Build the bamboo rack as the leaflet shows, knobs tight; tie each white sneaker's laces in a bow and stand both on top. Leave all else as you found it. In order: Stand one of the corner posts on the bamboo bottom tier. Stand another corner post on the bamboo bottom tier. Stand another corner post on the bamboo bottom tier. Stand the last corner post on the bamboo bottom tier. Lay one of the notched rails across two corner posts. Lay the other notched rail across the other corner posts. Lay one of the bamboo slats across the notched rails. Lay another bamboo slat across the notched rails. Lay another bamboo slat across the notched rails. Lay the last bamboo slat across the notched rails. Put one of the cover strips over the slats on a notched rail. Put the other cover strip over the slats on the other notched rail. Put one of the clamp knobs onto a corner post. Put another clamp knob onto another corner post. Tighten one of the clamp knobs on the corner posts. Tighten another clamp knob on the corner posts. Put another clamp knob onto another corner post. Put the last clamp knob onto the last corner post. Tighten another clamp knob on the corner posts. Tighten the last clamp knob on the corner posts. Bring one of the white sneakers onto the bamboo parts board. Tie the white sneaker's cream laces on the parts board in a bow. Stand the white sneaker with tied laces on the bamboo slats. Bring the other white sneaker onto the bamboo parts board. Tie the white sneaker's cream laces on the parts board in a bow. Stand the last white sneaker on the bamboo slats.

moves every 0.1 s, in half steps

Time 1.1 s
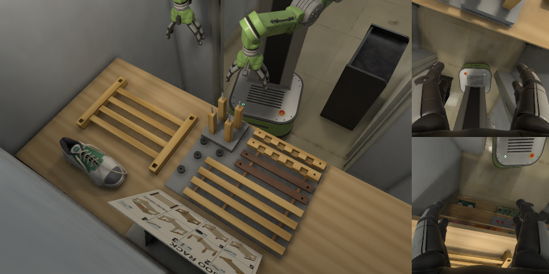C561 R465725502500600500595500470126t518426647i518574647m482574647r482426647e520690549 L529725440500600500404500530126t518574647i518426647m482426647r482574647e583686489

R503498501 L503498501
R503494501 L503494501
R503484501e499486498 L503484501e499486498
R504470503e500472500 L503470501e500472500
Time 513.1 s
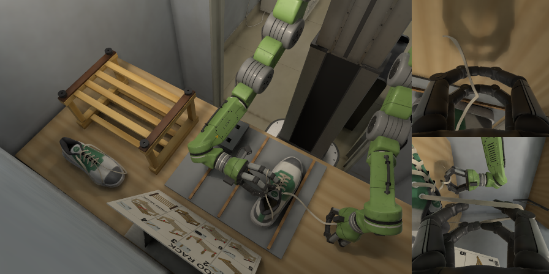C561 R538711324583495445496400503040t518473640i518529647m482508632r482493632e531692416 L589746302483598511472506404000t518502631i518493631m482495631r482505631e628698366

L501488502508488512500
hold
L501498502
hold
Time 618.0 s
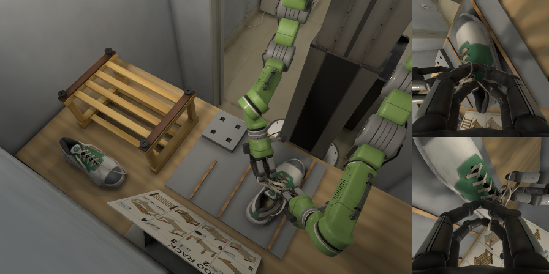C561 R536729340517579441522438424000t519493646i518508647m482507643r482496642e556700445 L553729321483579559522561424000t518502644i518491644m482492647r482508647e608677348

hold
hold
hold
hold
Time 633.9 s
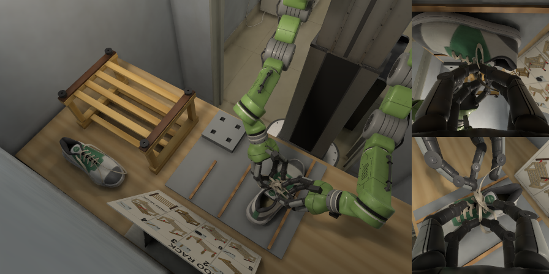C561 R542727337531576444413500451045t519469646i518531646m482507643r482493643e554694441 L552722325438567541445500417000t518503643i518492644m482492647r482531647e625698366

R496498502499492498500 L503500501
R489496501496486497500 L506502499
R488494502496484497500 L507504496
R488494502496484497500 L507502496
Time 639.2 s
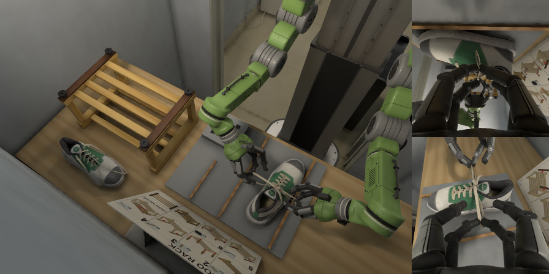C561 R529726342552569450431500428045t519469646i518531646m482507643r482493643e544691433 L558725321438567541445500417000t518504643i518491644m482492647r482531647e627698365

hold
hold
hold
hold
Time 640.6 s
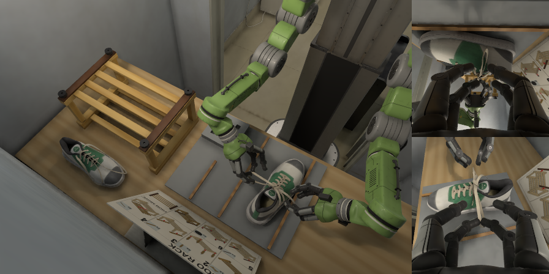C561 R528726342552569450431500428045t519469646i518531646m482507643r482493643e544691433 L558725321438567541445500417022t518519646i518481646m482492647r482531647e627698365

hold
hold
hold
Rm500507504r500493504
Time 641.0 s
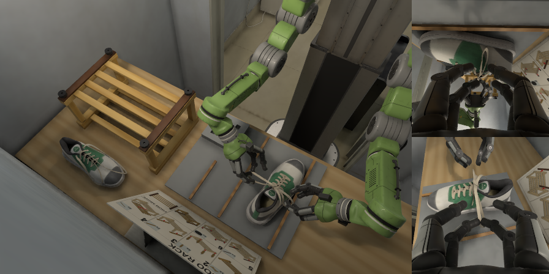C561 R528726342552569450431500428045t519469646i518531646m482507643r482493643e544691433 L558725321438567541445500417023t518519646i518481646m482492647r482531647e627698365

Rm500513504r500488504
hold
hold
hold
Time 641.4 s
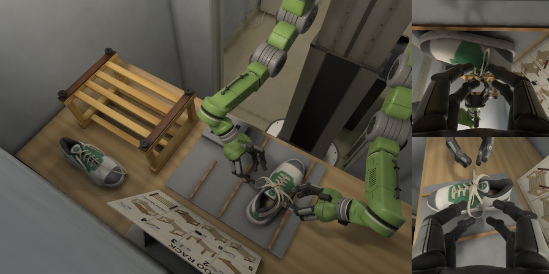C561 R528726342552569450431500428045t519469646i518531646m482519647r482482647e544691433 L558725321438567541445500417023t518519646i518481646m482492647r482531647e627698365

hold
Rr500499500
hold
hold
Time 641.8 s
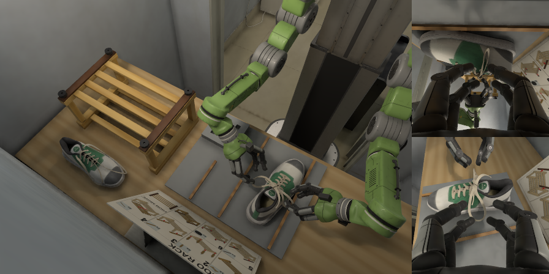C561 R528726342552569450431500428046t519469646i518531646m482519647r482481647e544691433 L558725321438567541445500417023t518519646i518481646m482492647r482531647e627698365

R501488502 L501488502
R501478502 L501476502
R501472502 L501472502
R502472504 L501472502
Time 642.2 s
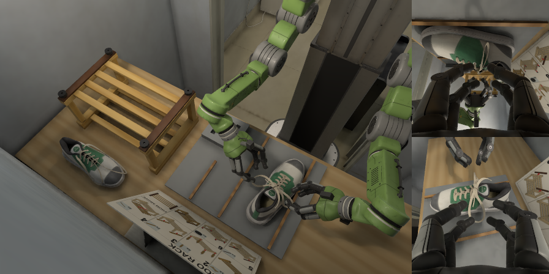C561 R528722343552569450431500428046t519469646i518531646m482519647r482481647e544690433 L558721321438567541445500417023t518519646i518481646m482492647r482531647e627696364

R501472502 L501472502
R501472502 L501472502
R501472502 L501474502
R501474502 L501474502
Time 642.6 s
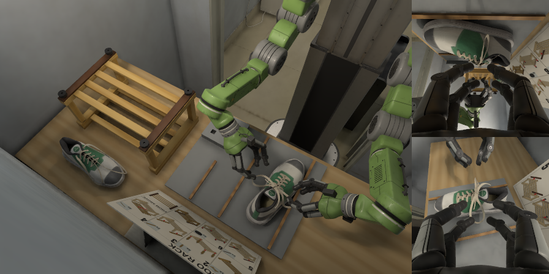C561 R528717343552569450431499428046t519469646i518531646m482519647r482481647e544688433 L558716321438567541445500417023t518519646i518481646m482492647r482531647e627694364

R501484502 L501482502
hold
hold
hold
R501494502 L501494502
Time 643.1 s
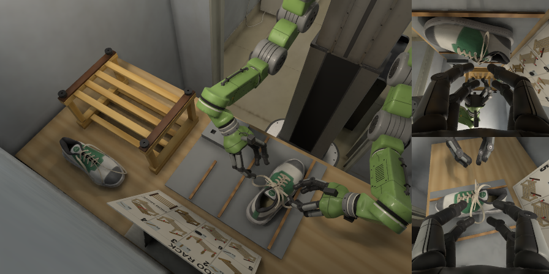C561 R528715343552569450431500428046t519469646i518531646m482519647r482481647e544687433 L558714321438567541445500417023t518519646i518481646m482492647r482531647e626693363

R501482502e498484496 L501482502e499484498
R501464502e498468496 L501466502e499466498
R501450502e498456496 L501452502e499454498
R502444504e498450496 L502444504e498452496
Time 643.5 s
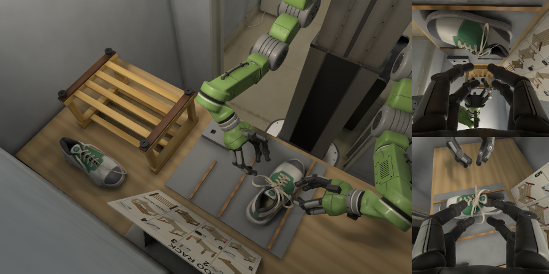C561 R528707342552569450431500428046t519469646i518531646m482519647r482481647e543682432 L558706321438567541445500417023t518519646i518481646m482492647r482531647e626688363

R501448502e498450496 L502446504e499452498
R501452502e498452496 L501450502e499452498
R501458502e499456498 L501458502e499454498
R501470502e499464498 L501470502e500464500
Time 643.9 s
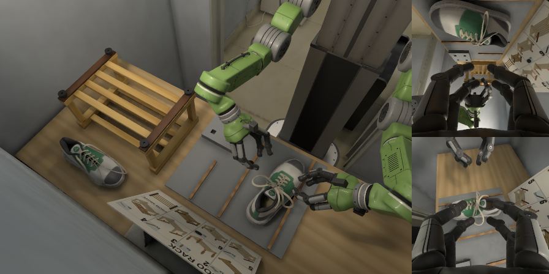C561 R528697342552569450431500428046t519469646i518531646m482519647r482481647e543672432 L558696321438567541445500417023t518519646i518481646m482492647r482531647e626677363

hold
hold
hold
hold
hold
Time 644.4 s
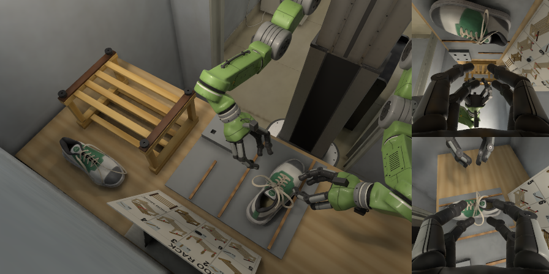C561 R528696342552569450431500428046t519469646i518531646m482519647r482481647e543669432 L558696321438567541445500417023t518519646i518481646m482492647r482531647e626675363

Rt500499500i500501500m500501500r500499500
Rt500491503i500509503m500511503r500489503
Rt500477504i500524504m500528505r500471505
Rt500466502i500531502m500545502r500460502
Rt500468498i500530499m500543497r500461498
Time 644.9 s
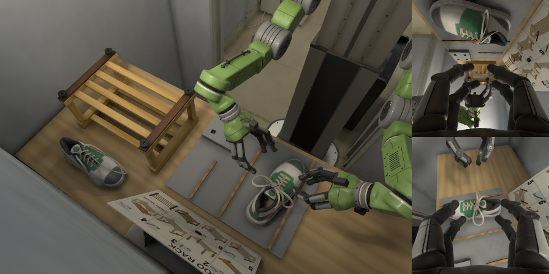C561 R528696343552569450431500428077t519453650i518546650m482537651r482462651e543669432 L558696321438567541445500417023t518519646i518481646m482492647r482531647e626675363

Rt500480496i500520497r500472495
Ri500513497m500513496r500484496
Rt500497498
hold
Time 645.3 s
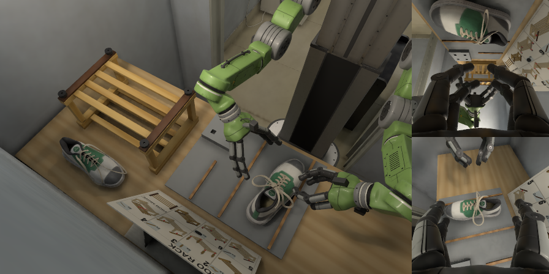C561 R528696342552569450431500428126t519427647i518573647m482573647r482427647e543669432 L558696321438567541445500417023t518519646i518481646m482492647r482531647e626675363

Rt500501500i500500499m500500499r500500499
R503502496501492506500t500508500i500494500m500494500r500506500 L504502500
R503506489498480514500t500506500i500489500m500490500r500510500 L511504499499498498500
R505508484497472520500t500504500i500496500m500495500r500504500 L516506496498498496500
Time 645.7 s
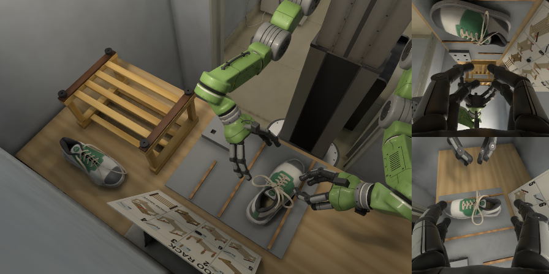C561 R529697341552572453436496423119t519433647i518567647m482568647r482433647e542669430 L559696321438567541445500416023t518519646i518481646m482492647r482531647e627676363

R507508483498468521500t500502500i500496500m500496500r500504500 L516506496498498496500
R507506483498470521500t500502500 L516506496498498496500
R508508485498470521500t500503500m500498500 L521508496498496496500
R508508485498470521500t500500501i500499500m500498500r500501500 L524510494496496497500
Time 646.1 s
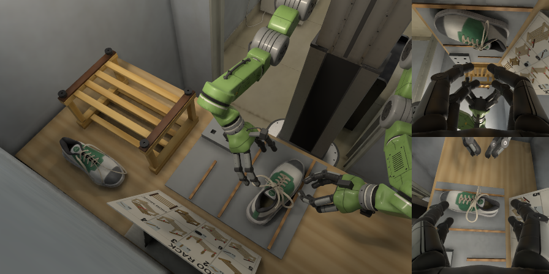C561 R530699338550579464456487411112t519435647i518564647m482564647r482437647e540667423 L563698319439570538447500415023t518519646i518481646m482492647r482531647e628676364

R506508486498470521500t500507502i500488502m500487502r500512502 L526512493496496497500
R507506483498470521500t500502500i500500499m500500499r500500499 L527514495497496495500
R507508483498470521500t500507500i500492501m500492501r500508501 L529514494497496495500
R507508483498470521500t500498499i500505499m500506499r500494499 L528512492497496495500
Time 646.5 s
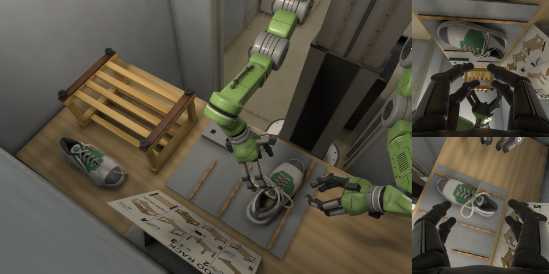C561 R531702334544586473480481404103t519440648i518559648m482558647r482441648e540665417 L568701317440572535449500414023t518519646i518481646m482492647r482531647e630677366

R506508486499470521500i500504499 L528514492497496495500
R506508486498470519500t500496499m500506499 L529514492497496495500
R507508483500468518500r500498499 L530514493497496495500
R507508483502468517500 L530514493496496493500
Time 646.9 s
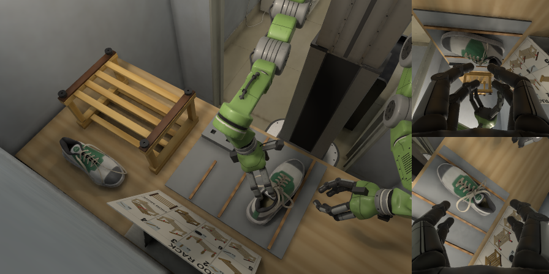C561 R532704330537591483505480402109t519437647i518562647m482562647r482437647e540664410 L574704315442575532452500412023t518519646i518481646m482492647r482531647e632678367

R507508483501468515500 L529514492496496493500
R508508485501466515500 L528514492497496495500
R506508486503466514500 L529514494497494495500
R506508486505466513500 L529514494497494495500
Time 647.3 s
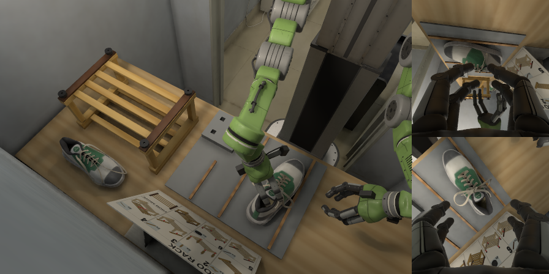C561 R533706327530595493531484406110t519437647i518563647m482563647r482437647e541661402 L581708312444578528455500411023t518519646i518481646m482492647r482531647e633679368

R508508485504466512500 L527512495497496495500
R507508483502466512500 L524512494497496495500
R505508484503468514500 L522510495
R506510486505468513500 L518508495498498496500
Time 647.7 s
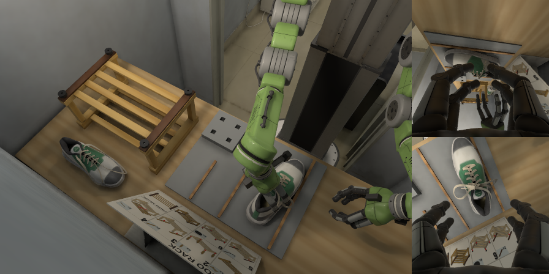C561 R534709323522598503554490417110t519437647i518563647m482563647r482437647e542658395 L586711311446580525458500409023t518519646i518481646m482492647r482531647e635680368

R508508485504466512500 L516506496498498496500
R506508486502466512500 L514506497498498496500
R506508486502466512500 L513506500498498496500
R504506491503476510500 L510504502
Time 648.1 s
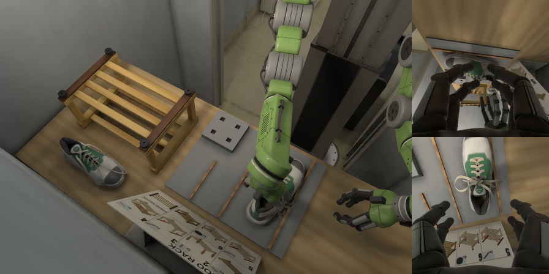C561 R535711319512599510574498433110t519437647i518563647m482563647r482437647e545656388 L589713309447582523459500409023t518519646i518481646m482492647r482531647e635680369

hold
hold
hold
hold
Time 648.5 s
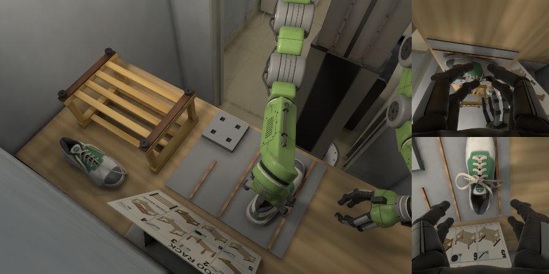C561 R535711319509599512577501436110t519437647i518563647m482563647r482437647e545655387 L590713309447582523459500409023t518519646i518481646m482492647r482531647e636680369

hold
R500498504
R498498505 L499498503
hold
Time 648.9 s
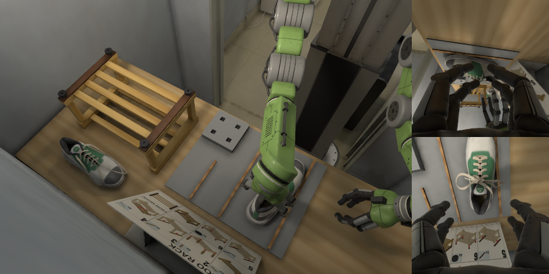C561 R535711319509599512577500436110t519437647i518563647m482563647r482437647e545656387 L590713309447582523459500409023t518519646i518481646m482492647r482531647e635680369

hold
R500518504
R504538507
R505552509 L499498503
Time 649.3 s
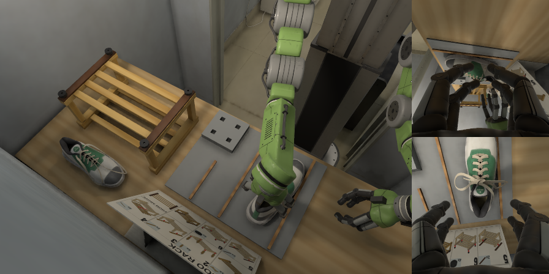C561 R535717319509599512577500436110t519437647i518563647m482563647r482437647e545657388 L590713309447582523459500409023t518519646i518481646m482492647r482531647e635680369

R505556509
R505560509
R505562509
R503558510
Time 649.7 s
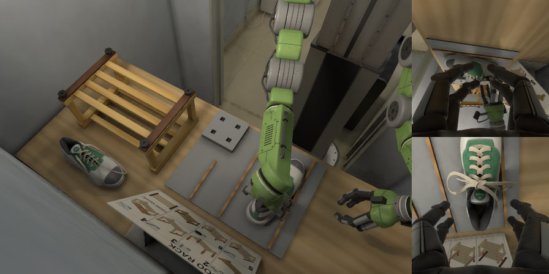C561 R536730321509599512577501436110t519437647i518563647m482563647r482437647e546662389 L590713309447582523459500409023t518519646i518481646m482492647r482531647e635680369

R503554510
R504544507
R504536507
R504530507
